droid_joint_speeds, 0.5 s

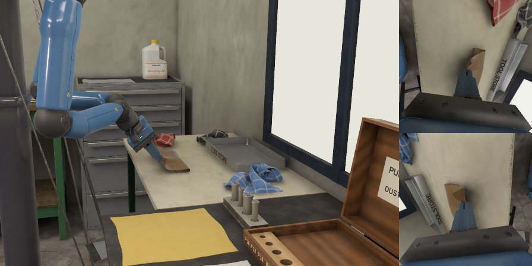R joints -50 -20 113 -31 -69 -33, 365 -39 849, 62 0 -79, -79 2 -62, 2. L joints -33 -28 118 -23 -60 -51, 369 117 848, 61 1 -79, 79 -2 61, 2. Torso joints 736. Base. Camera 80 -1522 1289, 27 93 -23, 96 -28 1

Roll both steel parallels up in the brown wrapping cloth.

[-0.09, -0.02, -0.15, -0.13, 0.12, 0.21, 0.94, -0.07, -0.02, -0.15, -0.14, 0.17, 0.20, 1.00, 0.000, 0.000, 0.000, 0.000]
